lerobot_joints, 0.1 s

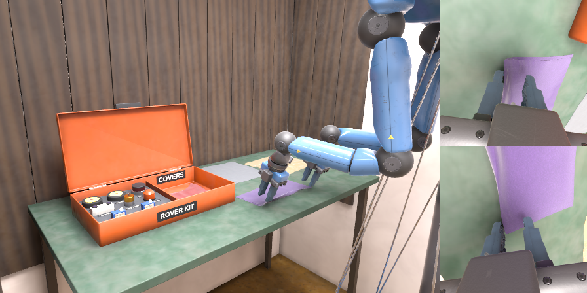R joints -46 -3 101 -15 -84 -44, 394 28 36, 36 0 -93, 93 0 36, 28. L joints 19 -18 116 6 -79 71, 390 294 42, 34 0 -94, 94 0 34, 29. Torso joints 735. Base. Camera -348 1118 492, 75 -62 -24, -63 -77 1
{"right_j1.pos": -46.0, "right_j2.pos": -3.1, "right_j3.pos": 101.5, "right_j4.pos": -14.8, "right_j5.pos": -83.6, "right_j6.pos": -44.2, "right_grip.pos": 30, "left_j1.pos": 18.7, "left_j2.pos": -17.5, "left_j3.pos": 115.9, "left_j4.pos": 6.5, "left_j5.pos": -79.3, "left_j6.pos": 71.1, "left_grip.pos": 31, "t1.pos": 734.9, "forward.pos": 0.0, "left.pos": 0.0, "turn_left.pos": 0.0}

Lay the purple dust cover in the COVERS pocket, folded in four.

{"right_j1.pos": -44.5, "right_j2.pos": -2.6, "right_j3.pos": 105.6, "right_j4.pos": -12.3, "right_j5.pos": -89.8, "right_j6.pos": -46.9, "right_grip.pos": 53, "left_j1.pos": 16.9, "left_j2.pos": -15.8, "left_j3.pos": 119.7, "left_j4.pos": 4.8, "left_j5.pos": -88.0, "left_j6.pos": 71.4, "left_grip.pos": 67, "t1.pos": 734.8, "forward.pos": 0.0, "left.pos": 0.0, "turn_left.pos": 0.0}
